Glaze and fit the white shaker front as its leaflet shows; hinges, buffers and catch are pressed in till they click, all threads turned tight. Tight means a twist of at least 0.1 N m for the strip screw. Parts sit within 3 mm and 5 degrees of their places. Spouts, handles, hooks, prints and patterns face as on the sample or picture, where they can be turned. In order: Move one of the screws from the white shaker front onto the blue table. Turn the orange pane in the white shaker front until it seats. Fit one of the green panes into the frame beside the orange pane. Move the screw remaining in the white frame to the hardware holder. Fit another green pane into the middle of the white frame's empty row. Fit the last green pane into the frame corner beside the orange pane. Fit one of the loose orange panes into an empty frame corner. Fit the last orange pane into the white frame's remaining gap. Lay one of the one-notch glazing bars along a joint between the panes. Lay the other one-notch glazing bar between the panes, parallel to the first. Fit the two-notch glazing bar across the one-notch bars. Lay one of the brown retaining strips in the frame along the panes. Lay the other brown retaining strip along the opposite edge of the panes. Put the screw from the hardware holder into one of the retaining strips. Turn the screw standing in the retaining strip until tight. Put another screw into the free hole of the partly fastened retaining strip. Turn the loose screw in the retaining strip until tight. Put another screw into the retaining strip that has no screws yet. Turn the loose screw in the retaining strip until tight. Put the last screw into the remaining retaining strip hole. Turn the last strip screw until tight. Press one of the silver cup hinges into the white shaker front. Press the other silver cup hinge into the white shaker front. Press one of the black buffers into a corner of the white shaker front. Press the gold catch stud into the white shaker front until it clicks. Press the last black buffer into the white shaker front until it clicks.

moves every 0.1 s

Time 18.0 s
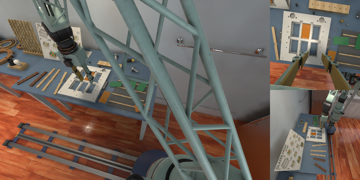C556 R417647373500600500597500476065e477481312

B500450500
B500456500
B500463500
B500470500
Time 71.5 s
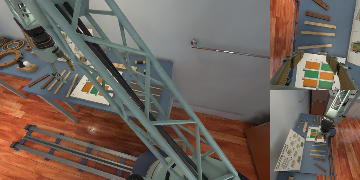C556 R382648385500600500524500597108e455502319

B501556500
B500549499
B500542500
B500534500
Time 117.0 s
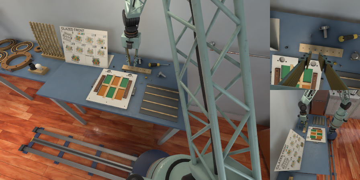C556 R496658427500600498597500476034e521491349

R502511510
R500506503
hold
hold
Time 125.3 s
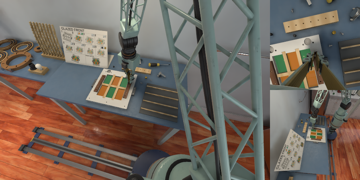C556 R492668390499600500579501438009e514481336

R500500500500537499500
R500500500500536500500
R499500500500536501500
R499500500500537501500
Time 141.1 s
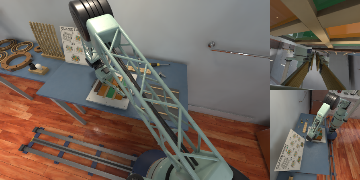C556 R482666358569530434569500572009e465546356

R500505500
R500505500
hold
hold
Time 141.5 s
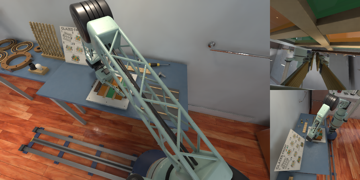C556 R481668358569530434569500572010e465548357

R500500500501500501500
hold
R500499500
R500499500500500500522
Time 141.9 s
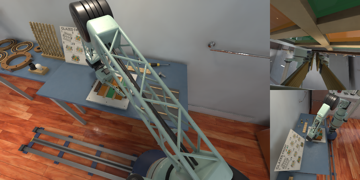C556 R482669358569531434569500572009e465547356

hold
hold
hold
hold
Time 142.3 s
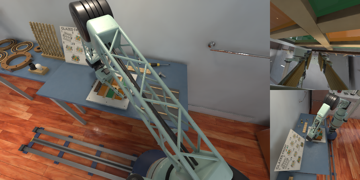C556 R481668358569531434569500572032e465547356

R500497500505499505500
R501495500510497511500
R501492498514493516500
R500494499515490518500
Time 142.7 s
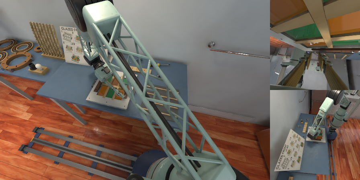C556 R482667358567544440567500574032e467531351

R500494498515487519500
R501496499514483520500
R500496498512480520500
R499497498511476521500
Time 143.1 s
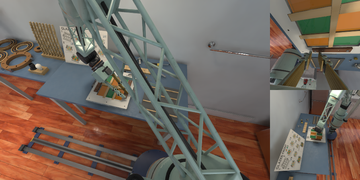C556 R483666357562571465549501587032e472504334

R500498499509472523500
R501499498506468524500
R501500499503465524500
R501501499500464522500
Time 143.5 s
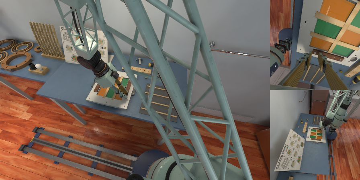C556 R483666356539592500499500600032e483481318

R501501500497465520500
R500502500495470516500
R501503501495476512500
R500503501495481509500
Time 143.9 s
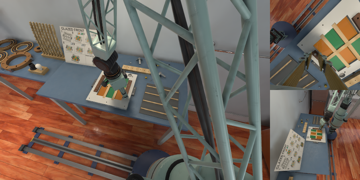C556 R483666355514599508453500588032e496472315

R501503501496483507500
R501503501496485506500
R501503501496486505500
R501503501496487504500
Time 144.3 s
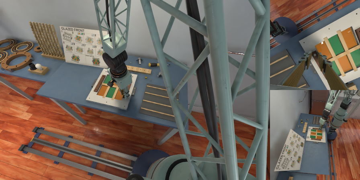C556 R484668356504600504434500575032e501472319

R500502500496488504500
R500501500497492503500
hold
hold
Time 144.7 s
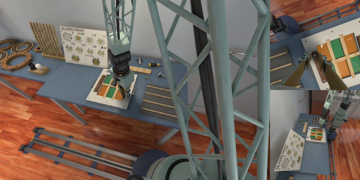C556 R484668356500600500425500567032e504472321

hold
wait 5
R501500499500500500469
R501501499500502500500
R500501500500515500500
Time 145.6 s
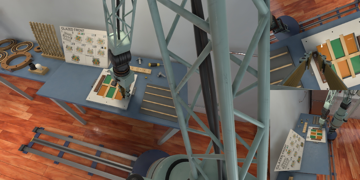C556 R484668355500600500426500567021e504472321

R500500500500530500500
R500499500500536500500
R500499500500537500500
R500499500500537500500
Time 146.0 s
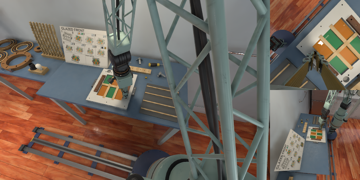C556 R484668356500600500468500595009e504473321

R500499500500536500500
R500499500500536500500
R500499500500537500500
R500499500500537501500
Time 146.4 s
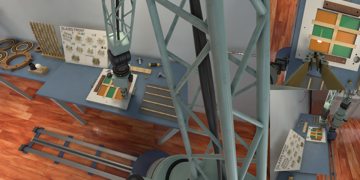C556 R484668355500600500523499597009e504473321

R500499500500536501500
R500499500500536500500
R500499501500536499500
R500499501500537500500
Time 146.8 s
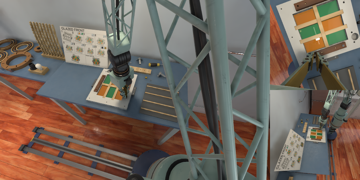C556 R484668355500600500565499576009e504473321

R500499501500537501500
R500499501500537501500
R500499501500537500500
R500499501501537500500
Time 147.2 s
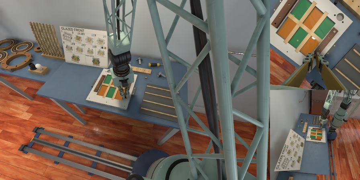C556 R484669355500600500597500523009e504473321

R501499501501537500500
R501499501500537500500
R501499501500534500500
R501499501500521500500
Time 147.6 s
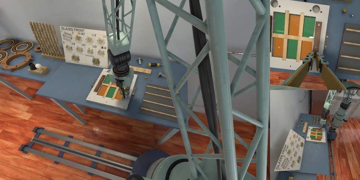C556 R484669355500600500597500475009e504473321

hold
hold
R501499501501500500510
R501499501501500500506
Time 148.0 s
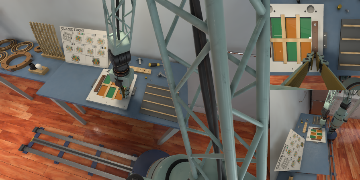C556 R484669355500600500593500463009e504473321

hold
R501499501500500500500
hold
R503501499
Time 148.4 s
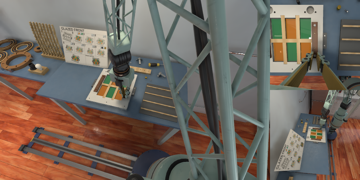C556 R484668356500600500593500463016e504473321

R505501499
R506501505
R506501510
R501501510
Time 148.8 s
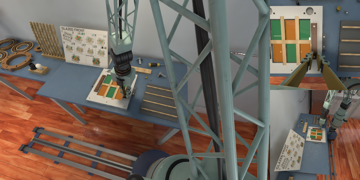C556 R486669358499600500593501463016e506473322

R494500504
R489500491
R489501479
R496501480
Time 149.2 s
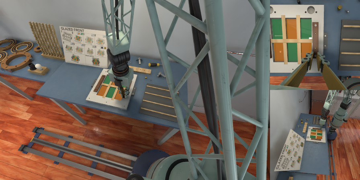C556 R483668356500600500593500463016e503473320

R505501491
R511502509
R512500522
R505501520
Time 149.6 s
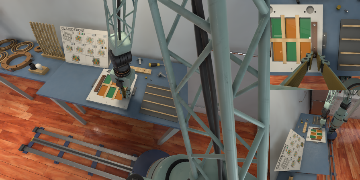C556 R485668357500600500593501463017e505473322

R496501509
R489501491
R489501478
R495501479
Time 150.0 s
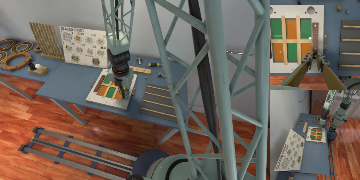C556 R482669355500600500593500463016e503473321

R505501490
R512500509
R512501522
R505501520
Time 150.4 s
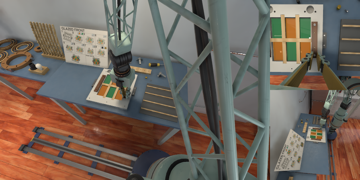C556 R485668355500600501593501463017e505473322

R496501510
R489501491
R488501478
R496501480
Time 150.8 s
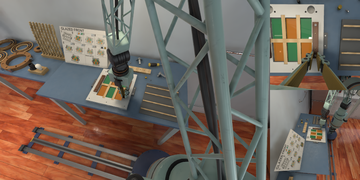C556 R482668354500600500593500463016e503473321

R506501492
R512500509
R511501522
R505501520
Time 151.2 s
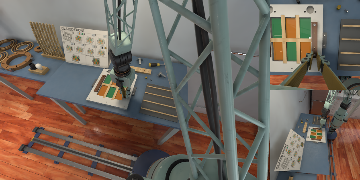C556 R485668355499600501593501463016e505473322

R496501509
R489501490
R489501479
R496501480
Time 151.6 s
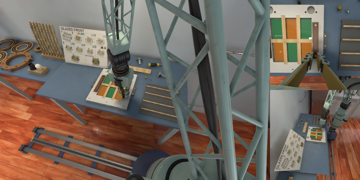C556 R483668356500600500593500463016e503473320

R505501491
R512501509
R511501522
R505501519
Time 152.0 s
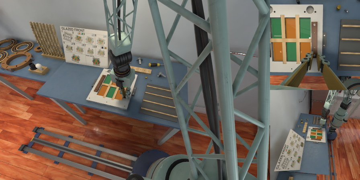C556 R485668355500600501593501463017e505473322

R496501508
R489501491
R488501479
R496501480
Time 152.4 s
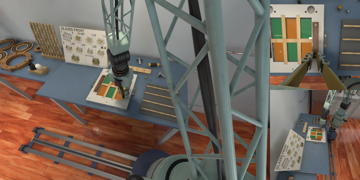C556 R482669355500600500593500463016e503473321

R506501491
R512501509
R512501522
R505501520
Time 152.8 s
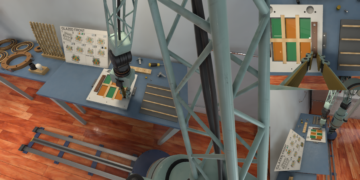C556 R485668355500600501593500463017e505473322

R496501509
R489501491
R488501478
R496501479
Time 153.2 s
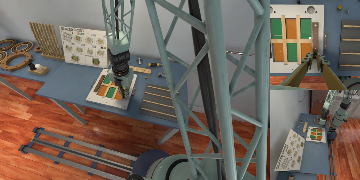C556 R482669355500600500593500463016e503473321

R505501490
R512500509
R512501522
R505501519
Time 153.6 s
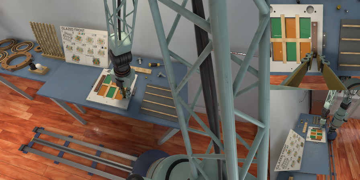C556 R485669357500600501593501463017e505473322

R496501510
R491501498
R493501490
R497501490
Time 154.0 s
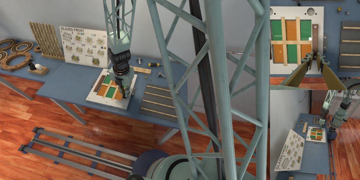C556 R484669358500600500593500463016e504473322

R501501494
R503501498
hold
hold
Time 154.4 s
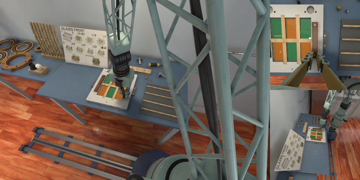C556 R484669356500600500593500463015e504473321

R500501500500500500485
hold
hold
hold
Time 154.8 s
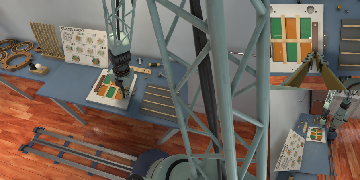C556 R484669356500600500593500463009e504473321

R501501500500503500500
R501501500500517500500
R501501500500532500500
R500501500500539500500
